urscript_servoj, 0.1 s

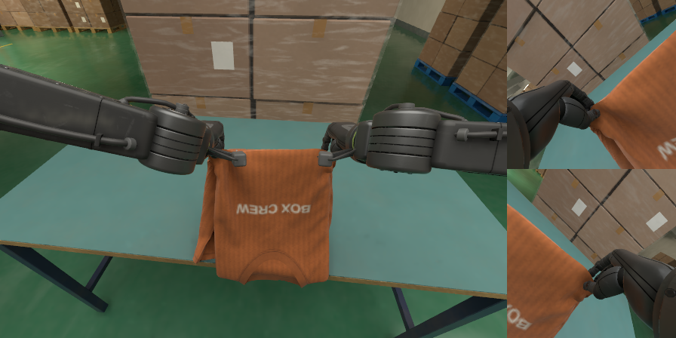R joints 116 56 -104 133 51 -74 84, 499 -160 276, 30 2 -95, 95 3 30, 1, tips 13 36 103, 18 51 107, 0 48 106, -10 40 103, -23 41 92. L joints 137 31 -126 128 55 -61 105, 504 73 276, 31 -2 -95, -95 7 -31, 0, tips 17 -40 101, 16 -52 106, 4 -47 104, -11 -43 102, -23 -44 92. Torso joints 690. Base. Head 0 42. Camera 137 -2 567, 74 0 -67, 0 -100 0
servoj([2.0287, 0.9845, -1.8228, 2.3299, 0.8933, -1.2835, 1.4628]) # right
rq_move(251) # right
set_thumb([0.013, 0.036, 0.103]) # right
set_index([0.018, 0.051, 0.107]) # right
set_middle([0.000, 0.048, 0.106]) # right
set_ring([-0.010, 0.040, 0.103]) # right
set_little([-0.023, 0.041, 0.092]) # right
servoj([2.3891, 0.5430, -2.2071, 2.2386, 0.9643, -1.0646, 1.8407]) # left
rq_move(255) # left
set_thumb([0.017, -0.040, 0.101]) # left
set_index([0.016, -0.052, 0.106]) # left
set_middle([0.004, -0.047, 0.104]) # left
set_ring([-0.011, -0.043, 0.102]) # left
set_little([-0.023, -0.044, 0.092]) # left
set_torso([0.690])
set_base([0.000, 0.000, 0.0000])
set_head([-0.0014, 0.7327])

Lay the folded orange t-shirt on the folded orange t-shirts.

servoj([2.0290, 0.9856, -1.8225, 2.3303, 0.8939, -1.2833, 1.4628]) # right
rq_move(255) # right
set_thumb([0.018, 0.067, 0.083]) # right
set_index([0.016, 0.026, 0.095]) # right
set_middle([0.004, 0.035, 0.100]) # right
set_ring([-0.010, 0.040, 0.102]) # right
servoj([2.3893, 0.5425, -2.2065, 2.2385, 0.9651, -1.0649, 1.8409]) # left
set_thumb([0.018, -0.065, 0.085]) # left
set_index([0.017, -0.028, 0.096]) # left
set_middle([0.004, -0.040, 0.100]) # left
set_ring([-0.011, -0.044, 0.102]) # left
set_base([0.015, 0.000, 0.0002])
